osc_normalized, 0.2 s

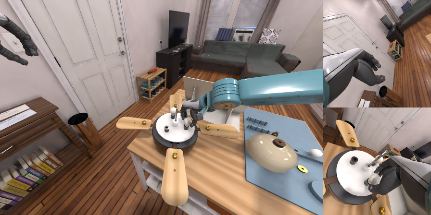R 517 -120 189, 0 0 -100, 90 43 0, 36, tips 15 21 124, 21 72 125, 4 72 125. L 507 388 466, 34 1 -94, -94 -5 -34, 26, tips 15 -26 124, 21 -68 125, 5 -68 125. Base. Head 0 39. Camera 173 -1 544, 78 0 -63, 0 -100 0

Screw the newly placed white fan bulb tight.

[0.001, 0.000, 0.005, 0.007, -0.004, 0.417, 0.24, 0.000, 0.000, 0.000, 0.000, 0.000, 0.000, 0.000, 0.000, 0.000, 0.000, 0.000, 0.000, 0.000, 0.000, 0.000, 0.45, 0.000, 0.000, 0.000, 0.000, 0.000, 0.000, 0.000, 0.000, 0.000, 0.000, 0.000, 0.000, 0.000, 0.000]
